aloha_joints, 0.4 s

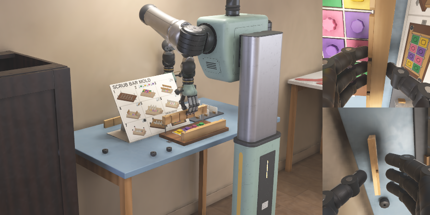R joints 89 11 -125 44 -63 24 -43, 686 -204 928, 0 0 -100, -99 13 0, 25, tips 0 -22 145, 23 21 146, 0 21 146, -23 21 146. L joints 107 -6 -128 116 -48 1 25, 343 -21 944, -2 1 -100, 100 -1 -2, 18, tips 0 19 145, 23 -17 146, 0 -17 146, -23 -17 147. Torso joints 847. Base. Camera -1257 1611 1638, 71 -64 -28, -67 -74 -1
[1.871, -0.096, -2.229, 2.021, -0.832, 0.024, 0.433, 0.15, 0.000, 0.019, 0.145, 0.023, -0.017, 0.146, 0.000, -0.017, 0.146, -0.023, -0.017, 0.147, 1.557, 0.191, -2.185, 0.774, -1.093, 0.411, -0.746, 0.20, 0.000, -0.022, 0.145, 0.023, 0.021, 0.146, 0.000, 0.021, 0.146, -0.023, 0.021, 0.146, 0.847, 0.000, 0.000, 0.000]

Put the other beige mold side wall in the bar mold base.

[1.861, -0.097, -2.237, 2.020, -0.830, 0.013, 0.431, 0.03, 0.000, -0.002, 0.135, 0.023, -0.005, 0.142, 0.000, -0.006, 0.142, -0.023, -0.003, 0.141, 1.514, 0.165, -2.215, 0.697, -1.064, 0.441, -0.777, 0.21, 0.000, -0.023, 0.145, 0.023, 0.021, 0.147, 0.000, 0.021, 0.146, -0.023, 0.021, 0.147, 0.847, 0.000, 0.000, 0.000]
